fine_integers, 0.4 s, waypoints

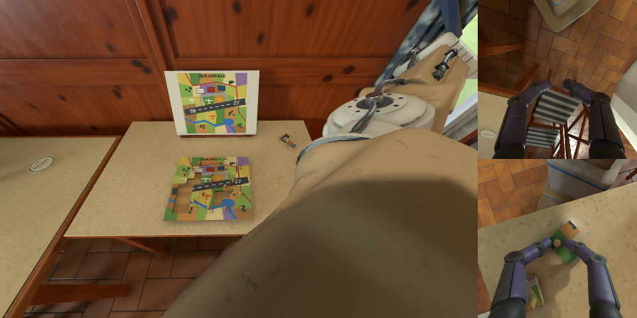R 22 -371 27, -14 38 -91, 93 36 0, 18, tips 0 -17 146, 0 17 147. L 279 372 148, 0 0 -100, -87 49 0, 18, tips 0 17 146, 0 -17 146. Base. Head -51 52. Camera 64 -59 611, 39 -48 -79, -78 -63 0
2202,-37108,2693,-15760,-22874,-3357,1771,0,-1729,14570,0,1702,14657,27916,37227,14773,15817,-27113,-1,1799,0,1727,14577,0,-1732,14614,0,0,0,-8898,9070

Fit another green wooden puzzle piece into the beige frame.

2179,-37104,2725,-15766,-22879,-3361,857,0,-1329,14570,0,1202,14657,27935,37226,14792,15815,-27111,17,1801,0,1711,14589,0,-1722,14619,0,0,2,-8873,9069
